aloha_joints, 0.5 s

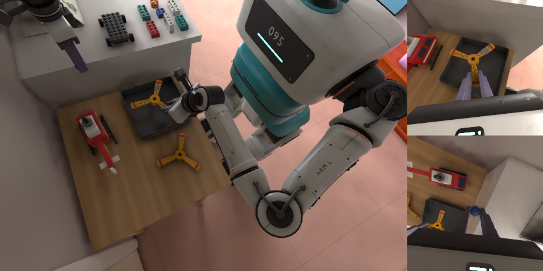R joints 94 42 -86 69 91 -97 -161, 566 -313 191, -1 0 -100, 15 -99 0, 30. L joints 71 18 -92 115 -129 60 36, 373 -120 81, 23 -53 -81, -92 -40 1, 20. Torso joints 330. Base. Camera 523 232 721, -30 -28 -91, -85 50 13
[1.236, 0.313, -1.606, 2.007, -2.260, 1.056, 0.634, 0.16, 1.640, 0.728, -1.504, 1.206, 1.580, -1.700, -2.814, 0.23, 0.330, 0.000, 0.000, 0.000]

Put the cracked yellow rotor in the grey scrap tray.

[1.205, 0.311, -1.629, 1.991, -2.296, 1.037, 0.628, 0.00, 1.640, 0.727, -1.504, 1.205, 1.580, -1.701, -2.814, 0.00, 0.330, 0.000, 0.000, 0.000]
